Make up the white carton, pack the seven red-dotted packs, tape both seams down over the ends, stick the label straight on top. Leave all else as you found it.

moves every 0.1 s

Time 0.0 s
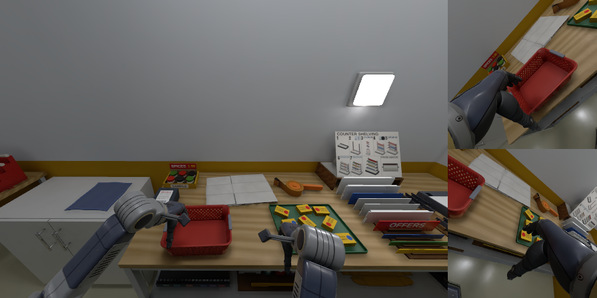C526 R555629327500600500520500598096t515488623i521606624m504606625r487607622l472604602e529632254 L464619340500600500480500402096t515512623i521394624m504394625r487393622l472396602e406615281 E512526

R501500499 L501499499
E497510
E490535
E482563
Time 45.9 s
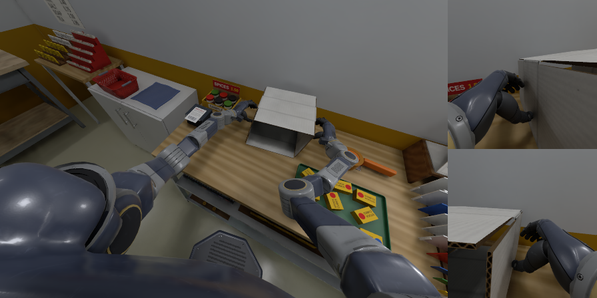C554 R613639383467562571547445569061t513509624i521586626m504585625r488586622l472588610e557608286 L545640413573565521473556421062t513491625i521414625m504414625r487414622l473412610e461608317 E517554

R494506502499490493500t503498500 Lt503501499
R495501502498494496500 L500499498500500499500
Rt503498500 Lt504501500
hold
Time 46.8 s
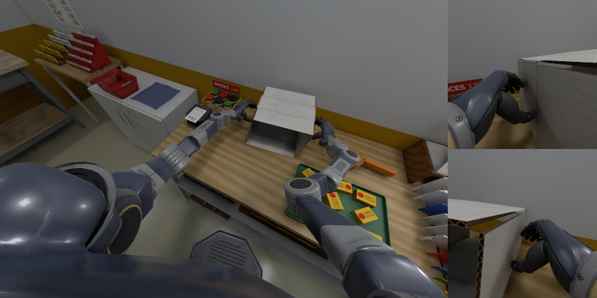C554 R612639384465565567539445574063t514507624i521586624m504585625r488586622l472588610e561608286 L545639413573565520473555421063t513492624i521415625m504414625r487414622l473412610e461608317 E517554

R495473499493498506500i501498501 L501472496492501501500
R493464498491497507500 L500462494488501502500t507499500
R491464493489497508500 L498463489486502502500t504499500i501501500m500501500e467450528
R490466488488497509500t504500500 L497466484485502502500t502493500i501504500m500502500e471444525
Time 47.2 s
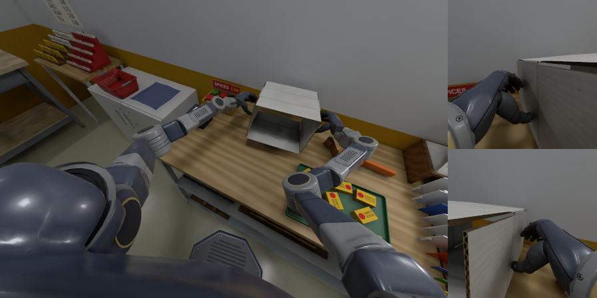C554 R610626381456570556541461582063t514507624i520585625m504585625r488586622l472588610e560604288 L543625410571570507470539413064t513493624i520415625m504415625r487414622l473412610e448594326 E517554

R488471480488498510500t504501500 L494471476484502502500t502488500i501506501m500503500e473445518
R485477472487498511500 L491477467483502502500t502489500e473446511
R482481465487498511500t505501501e490496503 L488482461483502502500t502494500i501503500m500501500
R480484461487498511500 L486486457483502502500t502500500i501500500m500499500
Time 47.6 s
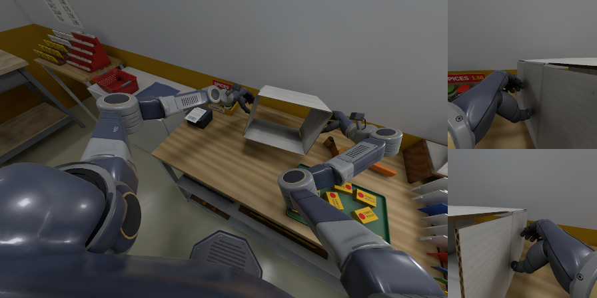C554 R604617367444572541544484588063t514507624i520585625m504585625r488586622l472588610e556602290 L537616396569572489468516407053t512485624i520418626m504417625r487414622l473412610e434569331 E517554

R479487460487498511500 L485488455483502502500t503502500
R479490459486499511500t505501500i502500500 L485490455484502502500t503503500i501499500
R479491459486499511500t503500500e497501499 L486491455484501502500t503504500m500499500e483472492
R480492460487499510500t501504500i501497500m500499500e494499500 L486493456483501502500e485474491
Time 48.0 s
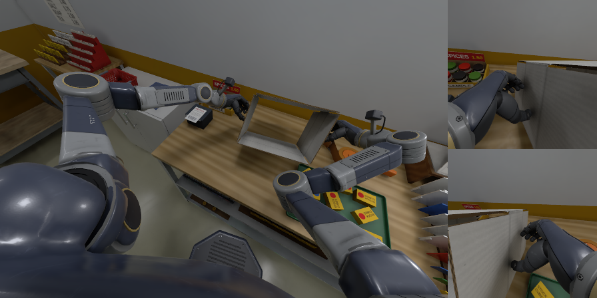C554 R597612349433569527544508589063t515508625i521586625m504585625r488586622l472588610e554604289 L529612378566569471467492406054t512486624i519418625m504416625r487414622l473412610e424554328 E517554

R483494466489499509500t501509500i500494500m500497500 L489494462486501502500i502498500e488482492
R486496473492499508500i500495500 L492495470489501501500t503503501
R489496477493500506500t502506500m500499500e495494504 L494497474490501501500i502497500
R491496479493500505500t501501500i502498501m500501500e482462523 L495497475491501501500t504503500i501497500
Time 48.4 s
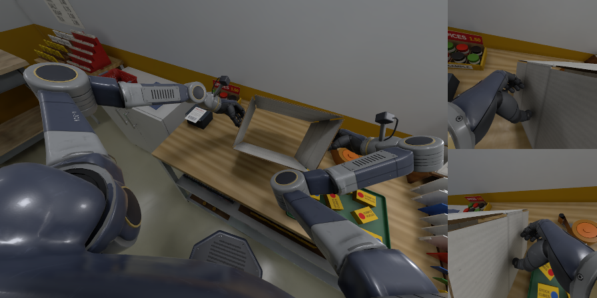C554 R592611337427566519544523587054t513514625i520584625m504583625r488586622l472588610e551603290 L524611366564565460467476409057t512488624i520417625m504415625r487414622l473412610e419548324 E517554

R490496479493499506500t502499500i502499500e475433534 L494496476491500501500
R486497480494499506500t502497500e482439525 L494497479492500501500
R489499488496499503500i501500500m500501500e491469510 L497498486
R495500495t501497500 Lt504503501
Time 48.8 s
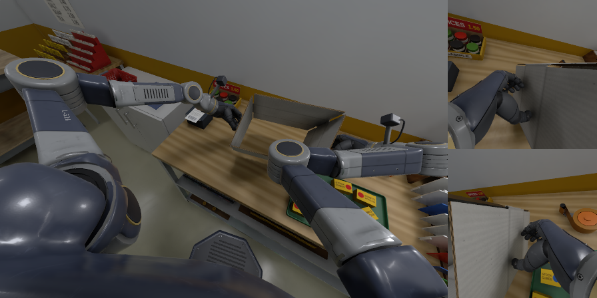C554 R589610331423563515542531585059t515512625i519588625m504584625r488586622l472588610e544581300 L522610360563563454468468411058t511488624i520415625m504415625r487414622l473412610e416545322 E517554

R498500498499498501500
Rt500498500 Lm500499500
Ri502496500
Rt500498500 B499501500
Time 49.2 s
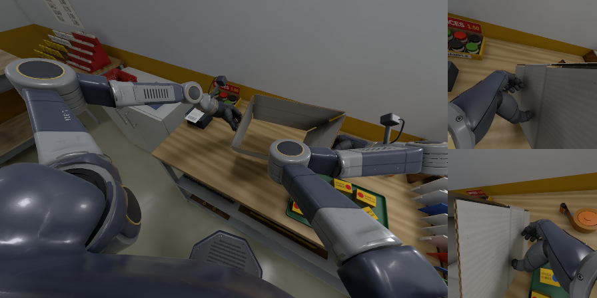C554 R589610331423562514541532585061t515511624i519589625m504585625r488586622l472588610e544581300 L521610359563563454468468411059t511489624i520416625m504415625r487414622l473412610e416545321 E517554

B495509503
B487522508
B480534513
B475541516
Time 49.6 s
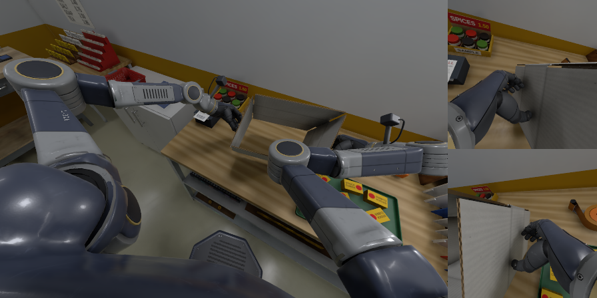C554 R588610330423562514541532585062t515510624i519590625m504585625r488586622l472588610e545581299 L520610359563563454468468411059t511489624i520416625m504415625r487414622l473412610e417545322 E517554

B473543517
B475540516
B481531512
B489518507
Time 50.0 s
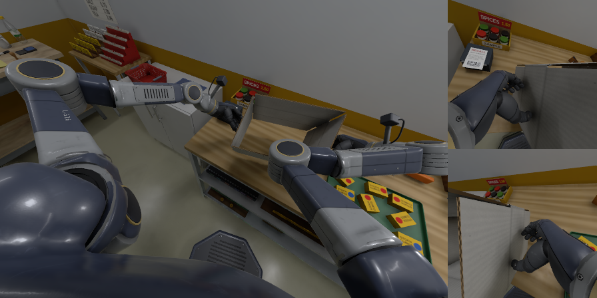C554 R590609331424563514541532585062t515510624i519589625m504585625r488586622l472588610e549581301 L523610360563562454467468411059t511489624i520416625m504415625r487414622l473412610e420545323 E517554

hold
hold
hold
hold
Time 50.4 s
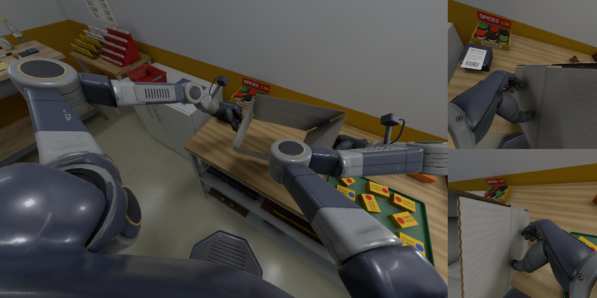C554 R589611331423562514541533585062t514510624i519589625m504585625r488586622l472588610e543581299 L521610359563563454468468411059t511489624i520416625m504415625r487414622l473412610e415545321 E517554

hold
hold
hold
hold
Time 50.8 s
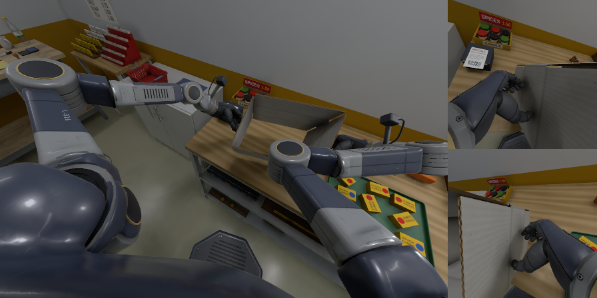C554 R589610331423563514541532585062t514509624i519589625m504585625r488586622l472588610e545581300 L522610359563563454467468411059t511489624i520416625m504415625r487414622l473412610e417545322 E517554

hold
hold
R497503498495501505500e502495502 L503503496492499500500
R496507498489501509500e506490504 L503507496485499501500
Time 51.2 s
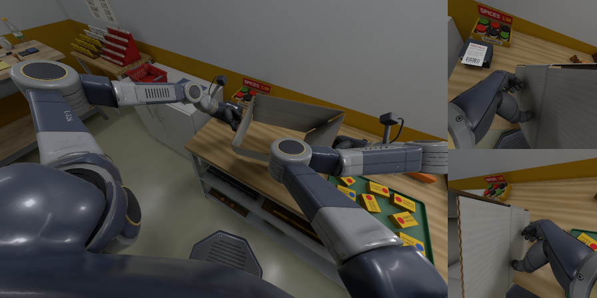C554 R589611331421560511541539583063t514509624i519589625m504585625r488586622l472588610e545580300 L521611359563559450468461414059t511490624i520416625m504415625r487414622l473412610e416546322 E517554

R497509500487501511500e508489505 L504509497484498502500
R497510500487502511500e509491504 L505510497483498502500
R496511500487502511500e509493503 L505511496483498502500
R496512499487502511500e509496502 L505512496483498502500
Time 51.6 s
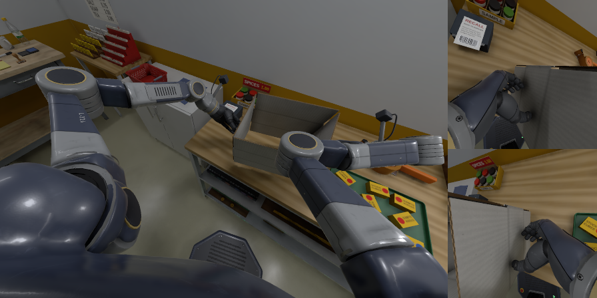C554 R589616330412548503536560571063t513509624i519589625m504585625r488586622l472588610e549576302 L521616359563548438473439425060t510490624i520416625m504415625r487414622l473412610e420550325 E517554

R495514499486502511500e511493503 L505513496483498502500e514519509
R495516499486502511500e511491503 L505515496484498503500e514524508
R495516500487501510500e513490503 L505516496484498503500e515521508
R495517500488501509500e512492502 L505517496485497502500
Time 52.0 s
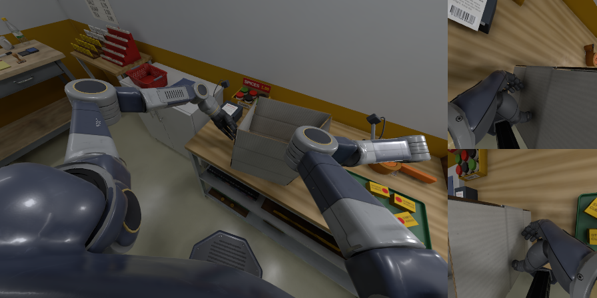C554 R589622330407536498529578556062t513510624i519590625m504585625r488586622l472588610e555573303 L521622359563535431479422441060t510490624i519416625m504415625r487414622l473412610e426558328 E517554

R496517500491501508500e512493502 L505518495488498502500e514521504
R498516499494501506500e513493501 L503517496492499501500e508524502
R505511495497500504500e517492501 L494510500496499500500
R513505491498500502500t501499500i502499501m500501500e521493500 L485504504498500500500
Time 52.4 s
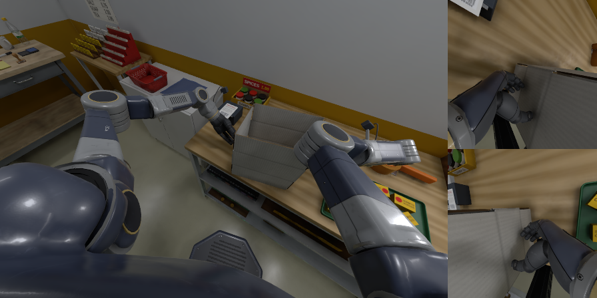C554 R590628329404529497523584549060t515509624i521585625m504585625r488586622l472588610e561570304 L519628359564528429481416449061t514491625i521415625m504415625r487414622l473412610e428566329 E517554

R517501491e522492500 L483501506t502501500i501499500
R514500493e515495499 L487500504
R507500495t500499500e508499499 L493499502t500501500
Re505497500
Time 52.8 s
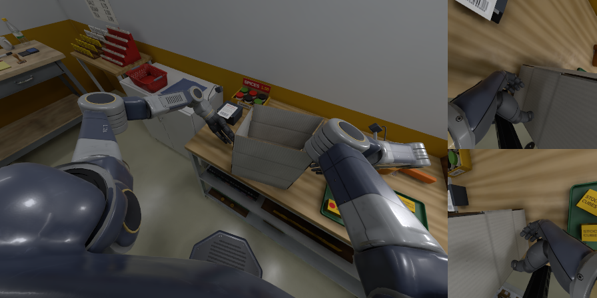C554 R595629327404529497524584548062t515509624i521586626m504585625r488586622l472588610e567568303 L515628361564528428481416450062t515492625i521415625m504415625r487414622l473412610e426567328 E517554

hold
hold
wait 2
L499500499
hold
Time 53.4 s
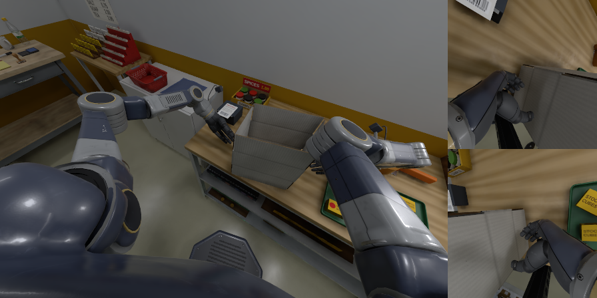C554 R595628327404529497524584548062t515508624i521586626m504585625r488586622l472588610e568567304 L515628361564528428481416450062t515492625i521415625m504415625r487414622l473412610e426567328 E517554

hold
hold
R505473498e505473501
R510450496e512448500 Le502500501
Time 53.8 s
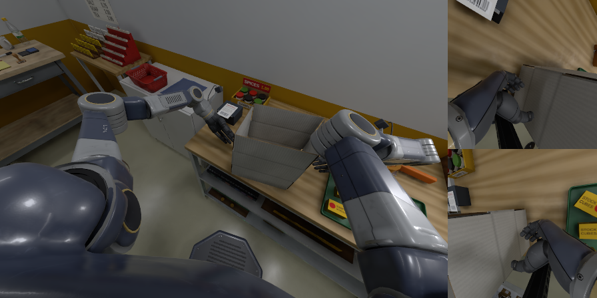C554 R597621327404529497524584548062t515508624i521586626m504585625r488586622l472588610e568562304 L514629361564528428481416450062t515492625i521415625m504415625r487414622l473412610e426567328 E517554

R515452494e518448495
R516466493e519465493
R511481495e513482495
R504495498
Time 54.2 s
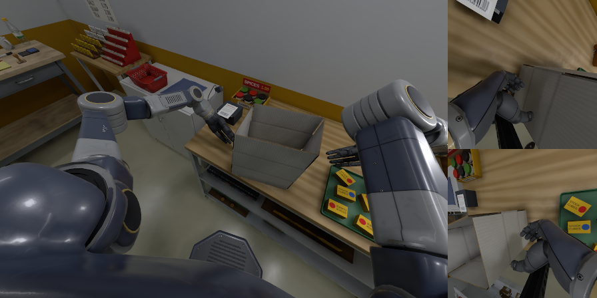C554 R602608325404529497524584548062t515508624i521586626m504585625r488586622l472588610e574545302 L514628362564528428481416450062t515492625i521415625m504415625r487414622l473412610e426566328 E517554

hold
hold
hold
hold
hold
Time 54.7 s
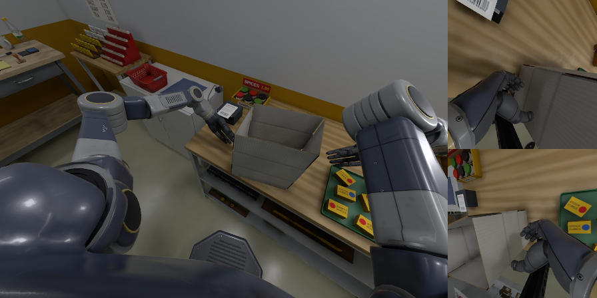C554 R602608325404529497524584548062t515508624i521586626m504585625r488586622l472588610e575545302 L514628361564528428481416450062t515492625i521415625m504415625r487414622l473412610e426566328 E517554

R499499499
L500500499
hold
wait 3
R502499499501500500500
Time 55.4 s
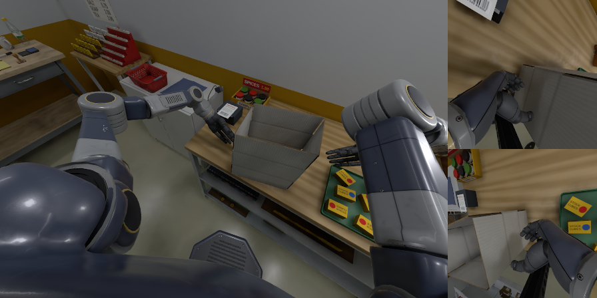C554 R602608325404529497524584548062t515508624i521586626m504585625r488586622l472588610e575545302 L514629361564528428481416450062t515492625i521415625m504415625r487414622l473412610e426567328 E517554

R505498500502501499500
R508497501503503498500e503503500
R512495502504504497500e502504500
R515494503504504496500e504506500
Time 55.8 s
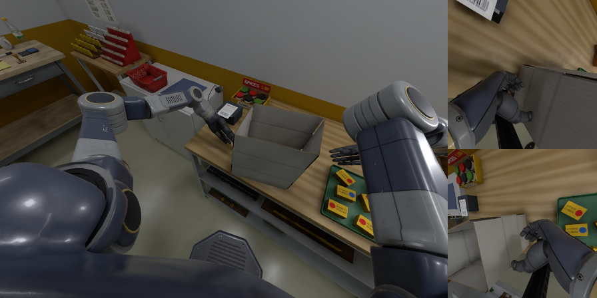C554 R605607326405531502528582551062t515508624i521586626m504585625r488586622l472588610e576546302 L514629361564528428481416450062t515492625i521415625m504415625r487414622l473412610e426567328 E517554

R518492504505505496500e504508500
R521491504507506495500e507506499
R524489504508506494500e507508499
R526485504509507493500e508508499
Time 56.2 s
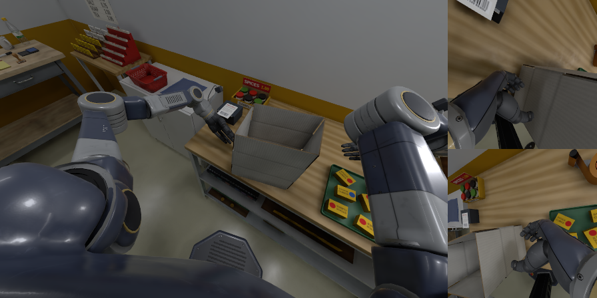C554 R615603329409538513539574555062t515508624i521586626m504585625r488586622l472588610e578549301 L514629361564528428481416450062t515492625i521415625m504415625r487414622l473412610e426566328 E517554

R527483505510507492500e508509499
R529481505510507491500e508511499
R530478504511506490500e509512498
R530474504512505489500e511511497
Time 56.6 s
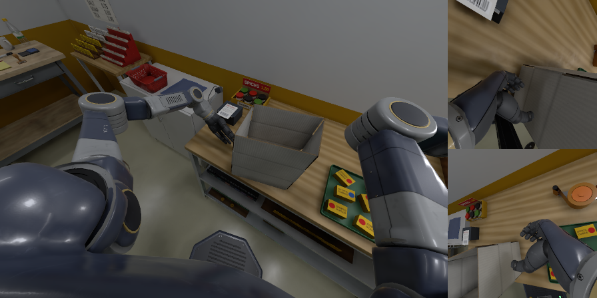C554 R628596332417547528554558561062t515508624i521586626m504585625r488586622l472588610e582553301 L514629361564528428481416450062t515492625i521415625m504415625r487414622l473412610e426567328 E517554

R530471504513505489500e513511496
R527467504513504488500e512513496 Le502501501
R524465503513502487500e512514496
R520463503514500486500e513514495 Le502501500
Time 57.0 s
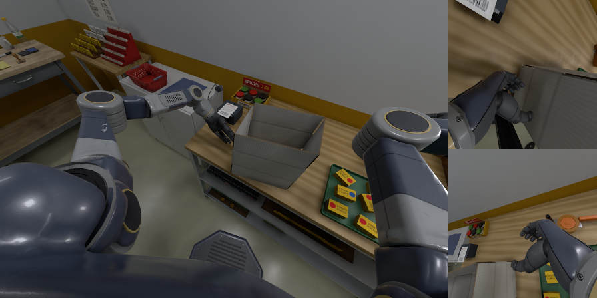C554 R641581335428555542566534568062t515508624i521586626m504585625r488586622l472588610e587557299 L514628361564528428481416450062t515492625i521415625m504415625r487414622l473412610e426566328 E517554

R517463503514499486500e512514494
R511462504514497486500e513515493
R505462505514495486500e513517492
R499464506513493487500e513517491
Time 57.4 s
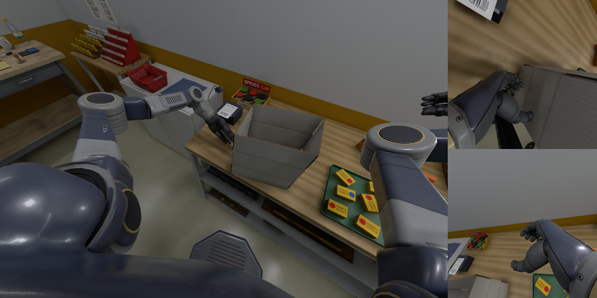C554 R647565338439561551566504575062t515508624i521586626m504585625r488586622l472588610e593565296 L514629361564528428481416450062t515492625i521415625m504415625r487414622l473412610e426567328 E517554

R492466506512491487500e514517490
R486469506511489487500e513515490
R481472505510487487500e513514489
R477476504509485487500e514515487
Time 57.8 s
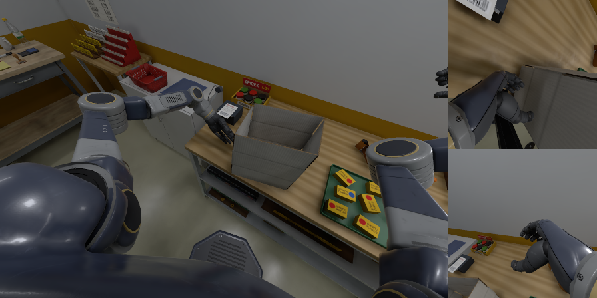C554 R642552341443565551551479584062t515508624i521586626m504585625r488586622l472588610e599571291 L514629361564528428481416450062t515492625i521415625m504415625r487414622l473412610e426567328 E517554

R475481503508484486500e517515484
R475485501508483484500e518514482
R476490498508482483500e518512481
R479494495507482481500e520508479
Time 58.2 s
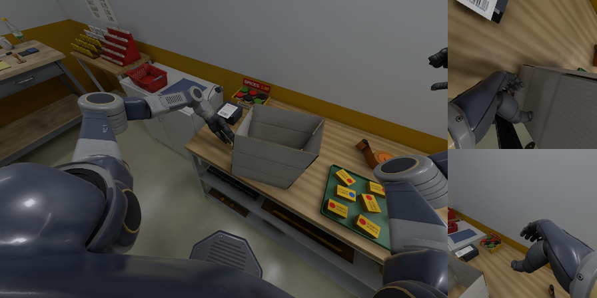C554 R631545342448573544520460589062t515508624i521586626m504585625r488586622l472588610e607577283 L514629361564528428481416450062t515492625i521415625m504415625r487414622l473412610e426567328 E517554

R483498493507482479500e521507476
R486502492508482478500e521506474
R488506492507483479500e520504473
R490509491506483481500e519502472
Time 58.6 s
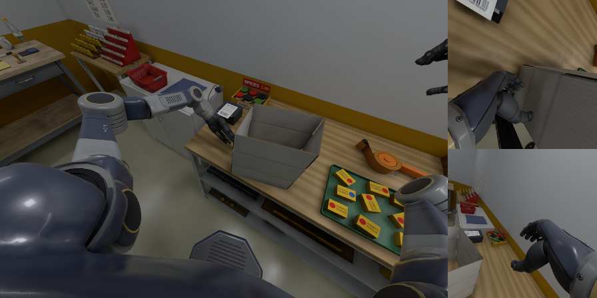C554 R625547339463584540481451585062t515508624i521586626m504585625r488586622l472588610e616579272 L514628361564528428481416450062t515492625i521415625m504415625r487414622l473412610e426567328 E517554

R491513491506483483500e518501472
R491516491505483485500e515502472
R492519490504484488500e514500473
R493520489504485491500e512501473
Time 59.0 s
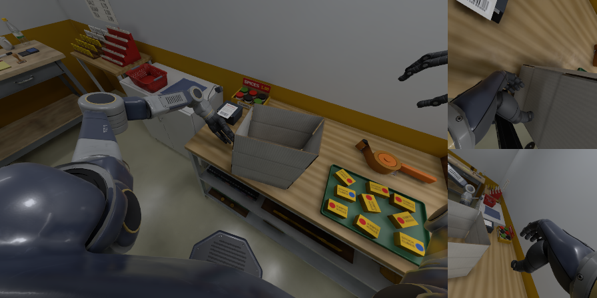C554 R622555335473589538449454573062t515508624i521586626m504585625r488586622l472588610e623580259 L514629361564528428481416450062t515492625i521415625m504415625r487414622l473412610e426567328 E517554

R493521488504485493500e510501474
R493521489504486495500e509499475
R494520488503488497500e507499476
R495520488503490499500e506499478
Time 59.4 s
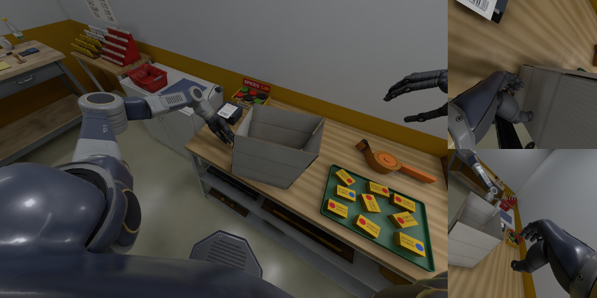C554 R620564330473589537432455558062t515508624i521586626m504585625r488586622l472588610e627580248 L514629362564528428481416450062t515492625i521415625m504415625r487414622l473412610e426567328 E517554

R496520488503491500500e505500479
R497518488503492501500e504499481
R497516489503493502500e503499483
R497515489502494503500e503497485
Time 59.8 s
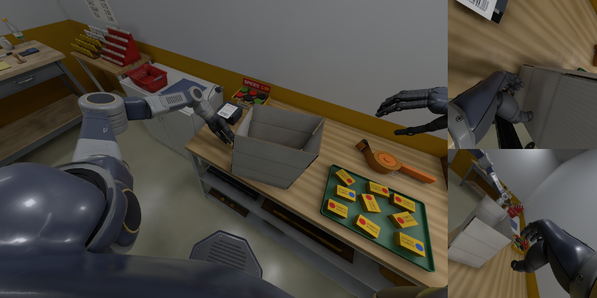C554 R618573326467587538426452546062t515508624i521586626m504585625r488586622l472588610e629580238 L514629362564528428481416450062t515492625i521415625m504415625r487414622l473412610e426567328 E517554

R498514490502495503500e502498486
R499512491503496503500e501499488
R499510492502497503500e501498490
R499508493502498502500e501498492
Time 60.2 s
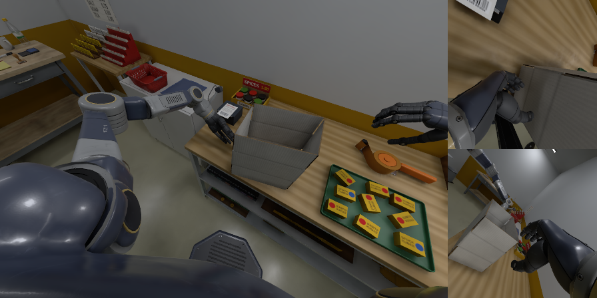C554 R618578322461584538425447540062t515508624i521586626m504585625r488586622l472588610e630580232 L514629362564528428481416450062t515492625i521415625m504415625r487414622l473412610e426567328 E517554

R499507494502499502500e500500493
R498505495501499502500e500500495
R499503496e500500498
R499501497501499501500e500499499
